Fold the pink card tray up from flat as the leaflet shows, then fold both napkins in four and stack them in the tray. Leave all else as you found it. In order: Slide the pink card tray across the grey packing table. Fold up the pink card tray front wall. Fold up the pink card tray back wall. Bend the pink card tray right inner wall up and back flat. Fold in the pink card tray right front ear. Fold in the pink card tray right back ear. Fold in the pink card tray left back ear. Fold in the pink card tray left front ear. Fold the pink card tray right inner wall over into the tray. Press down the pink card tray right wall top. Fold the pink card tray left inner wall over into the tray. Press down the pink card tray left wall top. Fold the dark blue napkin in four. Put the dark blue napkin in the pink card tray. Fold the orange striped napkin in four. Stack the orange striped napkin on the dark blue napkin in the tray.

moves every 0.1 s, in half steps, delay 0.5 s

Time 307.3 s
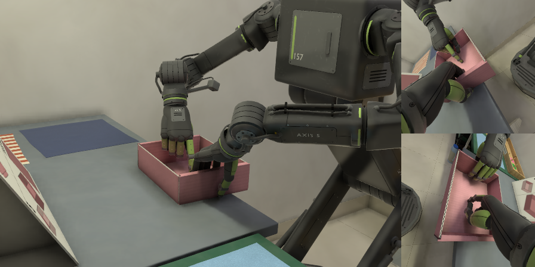C517 R493605520498599514515514402000t533578595i529610621m505541564r490537558l478537555e492566610 L514606478497600506549507413003t515462622i521444624m504443624r488442620l472442609e595550433

R504456498i500501500 L502500500
R504460490i500502499 L502500492500498500500
R501466478500502500500 L501500480
R501474462500506500500 L501500464
R503480452500506500500 L499500454498496500500
R502482448498506500500 L499500450
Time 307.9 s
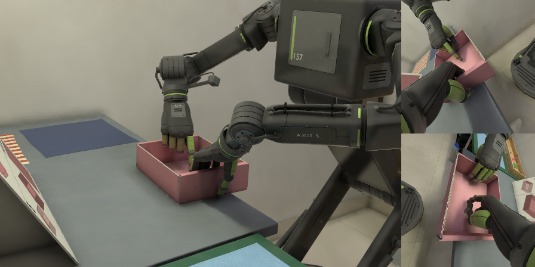C517 R493601520498599517515517403000t533578595i529607622m505541564r490537558l478537555e491565609 L514606478497600506549507413003t515461622i521443624m504443624r488442620l472442609e595550433

R502480448498508500500 L501500450
R502480448498508500500 L501500452500498502500
R502480448498506500500 L499500452498496500500
R502480448498506500500 L499500452498496500500t503468482r500503499l499501500
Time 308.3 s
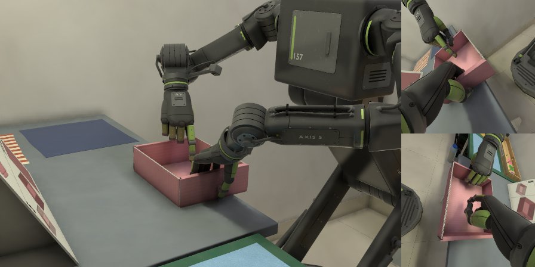C517 R493594515498599517513517402000t533578595i529609621m505541564r490537558l478537555e489563602 L514606474497600507550507414003t516461622i520443624m504443624r488442620l472442609e596550433

R502480448498506500500 L499500452e498492498
R502482448498506500500 L499500452498498500500e496490498
R502482448498508500500 L499500450498498500500
R502480448498508502500 L499500452498498500500l500499500
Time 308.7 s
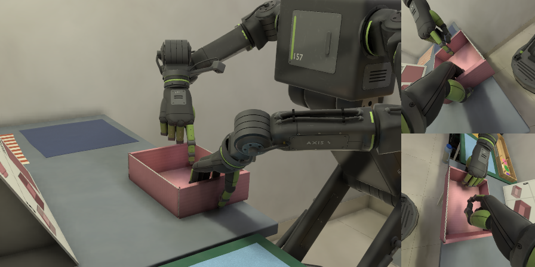C517 R494590504499599516508516402000t533578595i529609621m505541564r490537558l478537555e488561591 L513606463496600507552508415003t516461622i520443624m504443624r488442620l472443609e598550432

R503482450498506500500 L499498454498496500500
R501482450498506500500 L499498462
R501482454498506500500 L499500474l501502500
R503486472
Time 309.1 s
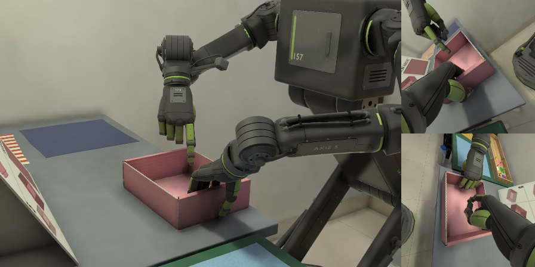C517 R494586492500599515503515401000t533578595i529609621m505541564r490537558l478537555e489559579 L513606453497600507553507416003t516461622i520443624m504443624r488443620l471443609e598548432

L500498500
Lt502468483l500500499
R498498504
R500498502500502500500 Lt501475488i500513495m500505498l500499500
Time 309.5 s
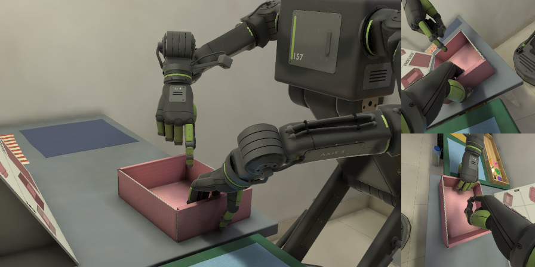C517 R494582480501599515498515401000t533578595i529609621m505541564r490537558l478537555e491555568 L513606442496600507555508417003t515461622i520443624m504443624r488443620l472442609e597548432

R500498502 Lt500491497i500504499m500502500r500501500l500500501
Lt500501500i500499500m500499500r500499500l500500501
Lt500503500i500497500m500497500r500497500l500497500
Lt500504500i500495500m500495500r500495500l500495500
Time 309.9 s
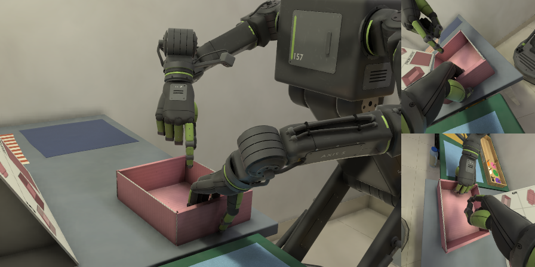C517 R495581476501599514497514401000t533578595i529609621m505541564r490537558l478537555e492554565 L513606441496600506555507417003t515461622i520443624m504443624r488443620l472443609e596548432

Lt500515501i500484501m500486501r500489501l499486500
Li500482501m500489501r500488501l499486500
Li500483501m500492501l501491500
Lt499507500i500497500l501496499
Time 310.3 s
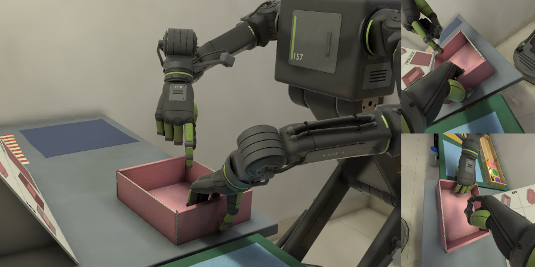C517 R494581476501599514496514401000t533578595i529609621m505541564r490537558l478537555e492554564 L513605441496600506555507417005t515463623i521442624m504442624r488442620l472442610e596548432

Lt499506501i500504500
Li500506500r500499500
Lt499505501
L502498500
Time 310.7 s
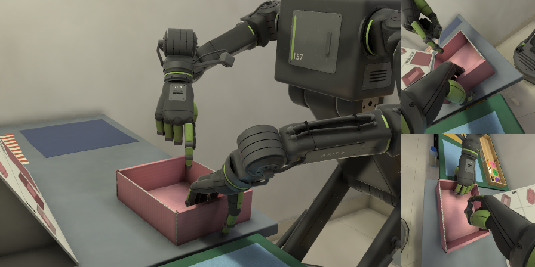C517 R494581476501599514496514401000t533578595i529609621m505541564r490537558l478537555e492554565 L513605441496600506555507417030t515474624i521428625m504430625r488432621l471429610e596548432

L502486500
L500472500
L500452504t500499500
L500438504t501497500
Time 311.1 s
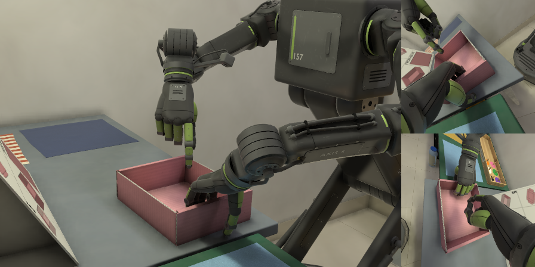C517 R494581476501599514496514401000t533578595i529609621m505541564r490537558l478537555e492554565 L513605441496600506555507417036t515478624i521426625m504428625r488428621l472426609e596547432

L500430502
R502498502 L502432502500498500500e504468490
R506500494 L510440500500494500500t500499500
R510500486500498500500 L522448495498488498500
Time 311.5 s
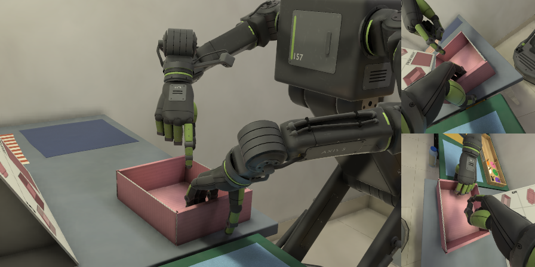C517 R494581476501599514496514401000t533578595i529609621m505541564r490537558l478537555e492554564 L513603440497600506555507417039t514482625i521427625m504428625r487427621l472425609e596546432

R515502476 L532454491498480498500
R521504467498496500500 L540460489498472498500
R523504465 L544464489498470496500
R521504465500498502500 L546466489498470496500
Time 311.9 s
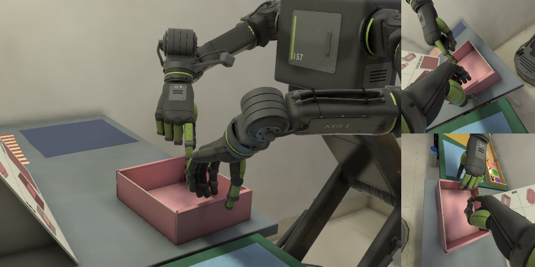C517 R494581476501599514496514401000t533578595i529609621m505541564r490537558l478537555e492554564 L513589440496600506556507417037t515480625i521427625m504428625r487427621l472425609e598541430

R521504465500496502500 L546466487498470498500
R521504465e513478468 L544464487498472498500
R521504463498498500500e509470470 L544464487498472496500
R519504465498498500500e511472470 L542464489498472496500
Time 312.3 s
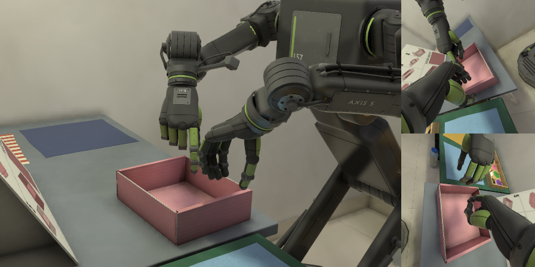C517 R497582470501599514498514401000t533578595i529609621m505541564r490537558l478537555e494553560 L519580438497600504567505426036t515479625i521427625m504428625r487427621l472425609e608536427

R517502473e511478474 L536472491498476498500
R514500484500498500500e509484482 L526478493498484498500
R506500492e506488488 L512488498500492498500
Re502494496
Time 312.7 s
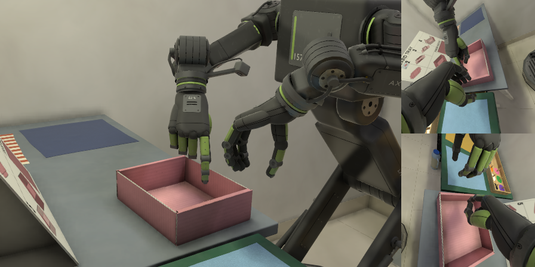C517 R502583462500599514500514401000t533578595i529609621m505541564r490537558l478537555e498550552 L529572435498600501582502443036t515479625i521427625m504428625r487427621l472425609e621531426

R500496502 L500498504500500500500
hold
hold
hold
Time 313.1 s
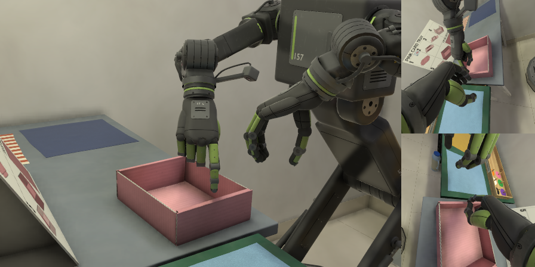C517 R506584456500599514501514401000t533578595i529609621m505541564r490537558l478537555e500545547 L537567432500600500591500458036t515479625i521427625m504428625r487427621l472425609e631527427

hold
R500496504
hold
R502498504 L502496504
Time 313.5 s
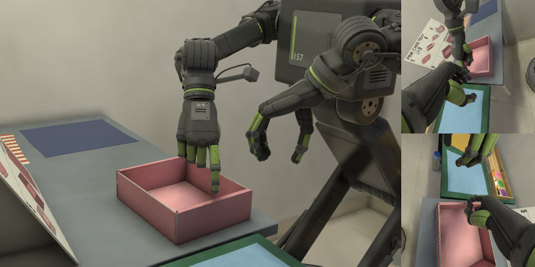C517 R505585455500599514502514401000t533578595i529609621m505541564r490537558l478537555e500545547 L537566432500600500591500459036t515479625i521427625m504428625r487427621l472425609e631527427

R502498504
hold
R500500504 L500498502
R498508506
R498514506e496498504
R498514504e496494502
R498510504e498494498
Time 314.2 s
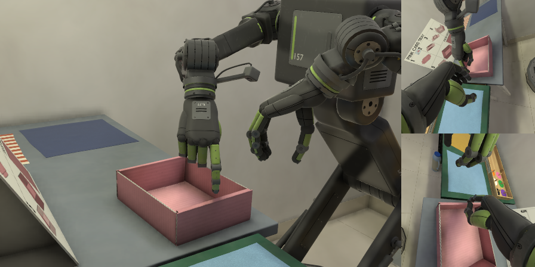C517 R506584455500599514502514401000t533578595i529609621m505541564r490537558l478537555e500545547 L537566432500600500591500459036t515479625i521427625m504428625r487427621l472425609e631527427

R500508504e498494502
R502506506e496494502
R502506506e496494502
R500508506e496492502
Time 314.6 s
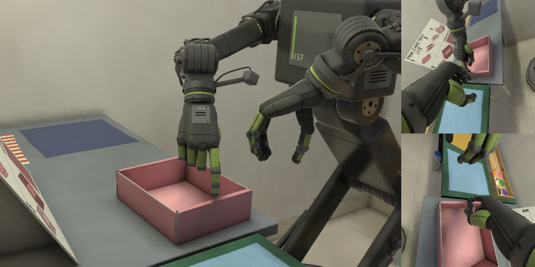C517 R505587456500599514502514401000t533578595i529609621m505541564r490537558l478537555e499545548 L537566432500600500591500459036t515479625i521427625m504428625r487427621l472425609e631527427

R500510506e498492500
R500512506i500499501e500496500
R500514508e500498500
R500514508e500496498
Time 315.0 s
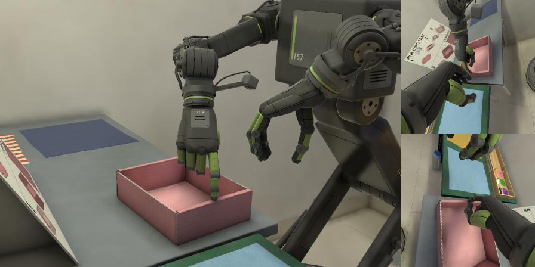C517 R505589456500599514502514401000t533578595i529610621m505541564r490537558l478537555e498544549 L537566432500600500591500459036t515479625i521427625m504428625r487427621l472425609e631527427

R500514506i500496502e502494498
Re506500494
Ri499495502
Ri499494502
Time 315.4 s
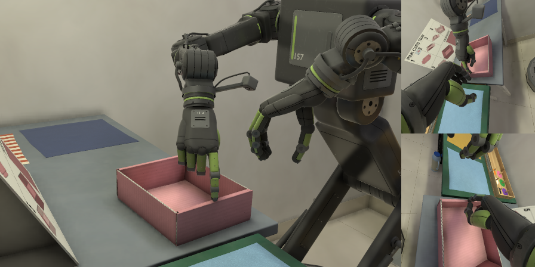C517 R506589456500599512502512401000t533578595i529612620m505541564r490537558l478537555e497542550 L537566432500600500591500459036t515479625i521427625m504428625r487427621l472425609e631527427

Ri499495502
Ri499494502
hold
Ri499493503
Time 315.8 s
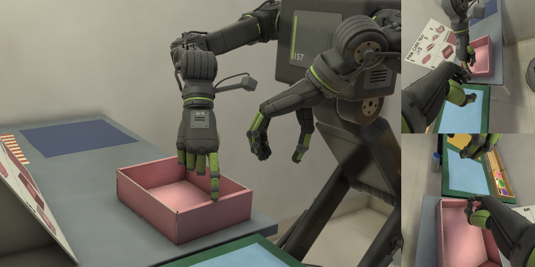C517 R505590456500599511502511401000t533578595i530613620m505541564r490537558l478537555e496541550 L537566432500600500591500459036t515479625i521427625m504428625r487427621l472425609e631527427

hold
R500510506i500493503
R498502504
R498494502i500493502e504476488
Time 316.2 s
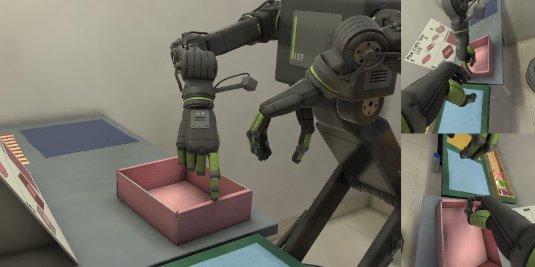C517 R506589456500599511502511401000t533578595i529612621m505541564r490537558l478537555e496541550 L537566432500600500591500459036t515479625i521427625m504428625r487427621l472425609e631527427

R498490502e502474490
Re502480492
R502500506
R502506508i499499500e500496500
R500510508500500500500i499500500e498498502
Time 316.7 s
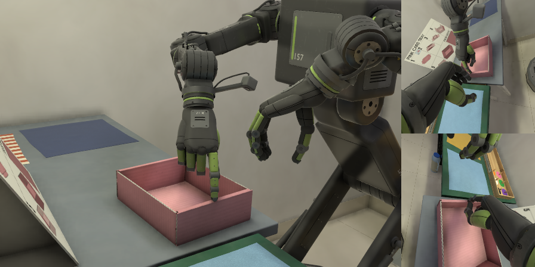C517 R505589456500599512502512401000t533578595i529610622m505541564r490537558l478537555e496541550 L537566432500600500591500459036t515479625i521427625m504428625r487427621l472425609e631527427

R500514508i500501500
R500516508
R500518508
R498520508i500499500
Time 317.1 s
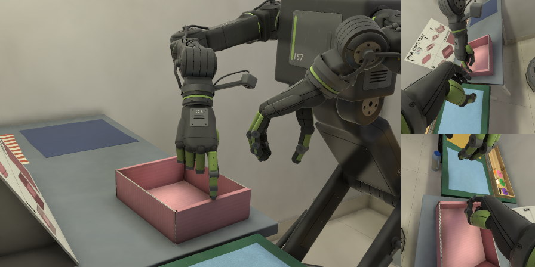C517 R505588456500599514502514401000t533578595i529606623m505541564r490537558l478537555e496537549 L537566432500600500591500459036t515479625i521427625m504428625r487427621l472425609e631527427

R498520508
hold
hold
R498502502
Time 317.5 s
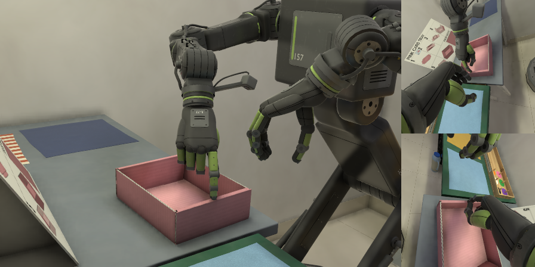C517 R505589457500599512502512401000t533578595i529609622m505541564r490537558l478537555e495537550 L537566432500600500591500459036t515479625i521427625m504428625r487427621l472425609e631527427

R498490500i498495502
R500484498502500502500i498495502
R500484502496500502500i498497502
R498490508492502500500i500500501
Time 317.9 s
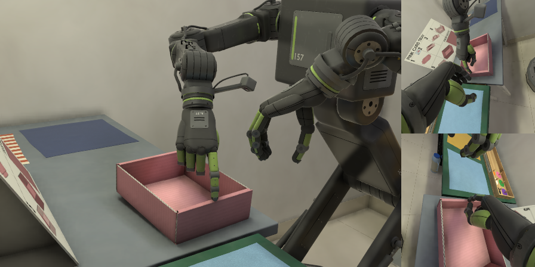C517 R505590457500599510502510401000t533578595i530613620m505541564r490537558l478537555e494538551 L537566432500600500591500459036t515479625i521427625m504428625r487427621l472425609e631527427

R498498510488502500500i501502499
R500506506490500500500
R500510504494500500500i501502499
R500512504
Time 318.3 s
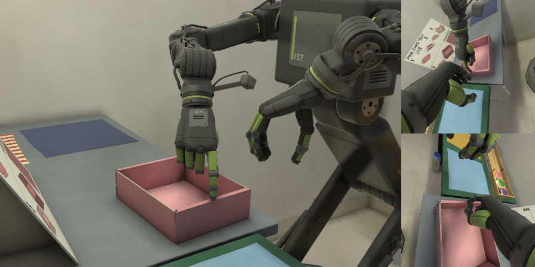C517 R505588456500599512502512401000t533578595i528608622m505541564r490537558l478537555e495537550 L537566432500600500591500459036t515479625i521427625m504428625r487427621l472425609e631528427

R500512504
R500510506
R500510506
R500514506
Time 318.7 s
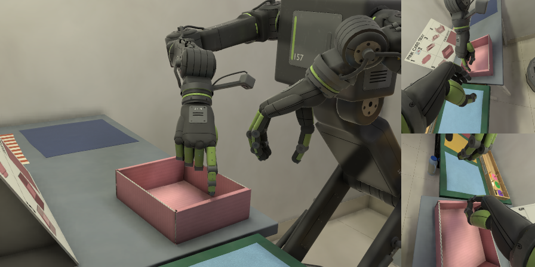C517 R505588457500600505502505400000t533578595i529609622m505541564r490537558l478537555e492538554 L537566432500600500591500459036t515479625i521427625m504428625r487427621l472425609e631527427

R500516506i499498501
R500516506i499497501
R500516506i499496502
R500516506i498495502
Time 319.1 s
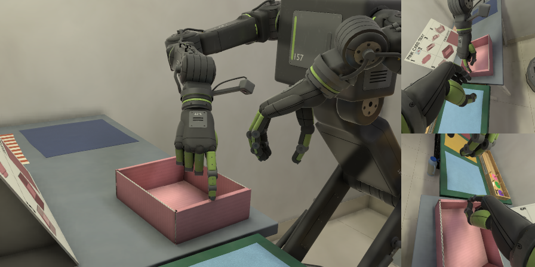C517 R505591457500600503501503400000t533578595i529611621m505541564r490537558l478537555e492540555 L537566432500600500591500459036t515479625i521427625m504428625r487427621l472425609e631527427

Ri498494502
Ri498493502
Ri499493503
R500512506i499494503
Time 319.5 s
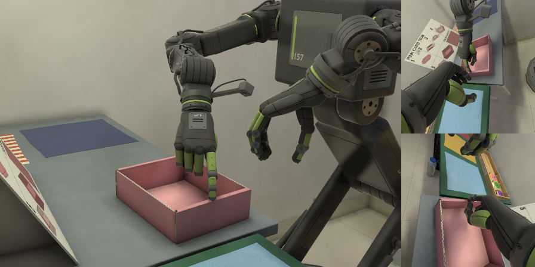C517 R505591458500600501502501400000t533578595i530613620m505541564r490537558l478537555e492541556 L537566432500600500591500459036t515479625i521427625m504428625r487427621l472425609e631527427

R500502506
R500492502i498492503
R502484500
R504478502504506500500
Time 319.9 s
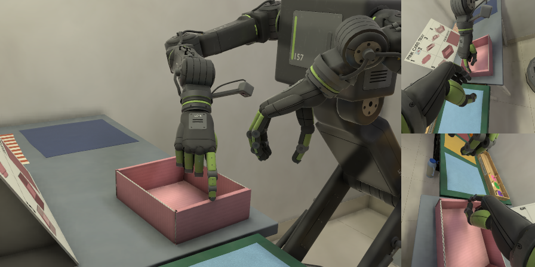C517 R505592457500600500502500400000t533578595i529613620m505541564r490537558l478537555e492542556 L537566432500600500591500459036t515479625i521427625m504428625r487427621l472425609e631527427

R510478506504520500500i500497501
R518484507504532500500i501503499e502480490
R522492507504538500500i501505498
R522498503502538500500
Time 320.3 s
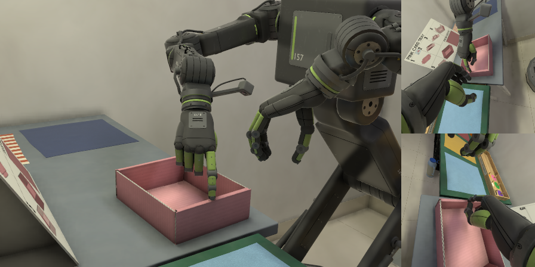C517 R504591457500600502502502400000t533578595i529610621m505541564r490537558l478537555e492541556 L537566432500600500591500459036t515479625i521427625m504428625r487427621l472425609e631528427

R522498501502538500500
R522498499502538500500
R520498499500540500500
R522498497500538500500
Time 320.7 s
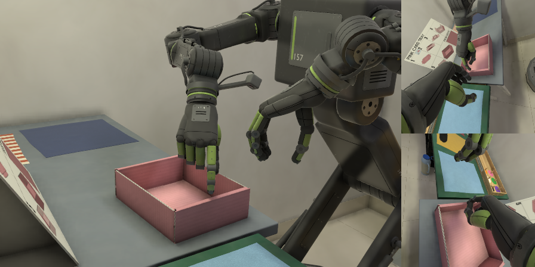C517 R506587458501600504488504401000t533578595i528605623m505541564r490537558l478537555e492538555 L537566432500600500591500459036t515479625i521427625m504428625r487427621l472425609e631527427

R522498495500538500500
R520498495500536500500
R512498498500522500500
R504498502500508500500
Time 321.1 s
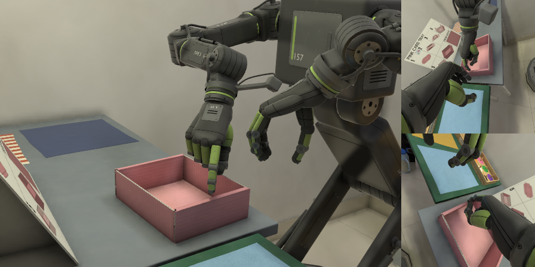C517 R511587458502600505460505409000t533578595i528609621m505541564r490537558l478537555e494537551 L537566432500600500591500459036t515479625i521427625m504428625r487427621l472425609e631527427

R498498504
hold
R500498502
hold
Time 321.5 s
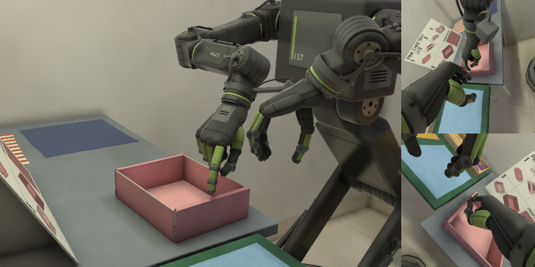C517 R515587456503600504436505424000t533578595i528610621m505541564r490537558l478537555e499538545 L537566432500600500591500459036t515479625i521427625m504428625r487427621l472425609e631527427

R502500502
R500504504
R498508506
R498508506
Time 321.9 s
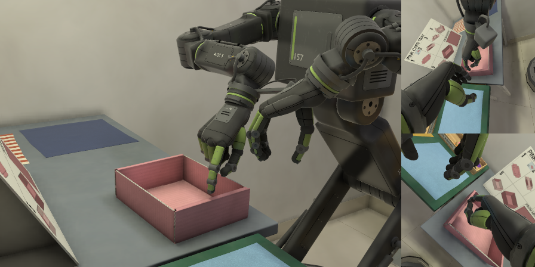C517 R516587456504600504433505426000t533578595i528610621m505541564r490537558l478537555e500538544 L537566432500600500591500459036t515479625i521427625m504428625r487427621l472425609e631527427

R500508504
R504510506
R504512506
R504514508502500500500
R504518508i501498501e502502500
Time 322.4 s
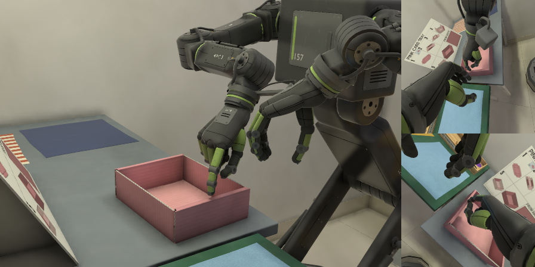C517 R516588456504600504433505426000t533578595i528610621m505541564r490537558l478537555e500538545 L537566432500600500591500459036t515479625i521427625m504428625r487427621l472425609e631527427

R504520508
R502522508i501496502
R502522506i501495502
R502522506i501494503
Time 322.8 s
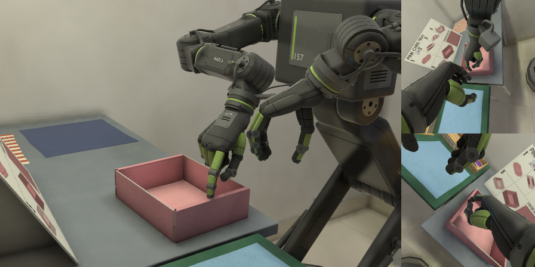C517 R516590457503600503433504426000t533578595i528611620m505541564r490537558l478537555e500540545 L537566432500600500591500459036t515479625i521427625m504428625r487427621l472425609e631527427

Ri501493503
hold
R498518506i500491504
Ri499490504
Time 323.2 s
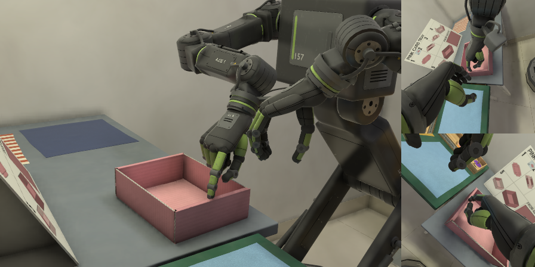C517 R517591457502600501433502426000t533578595i529615619m505541564r490537558l478537555e499540546 L537566432500600500591500459036t515479625i521427625m504428625r487427621l472425609e631527427

Ri498488505
Ri497487505
hold
Ri498487505
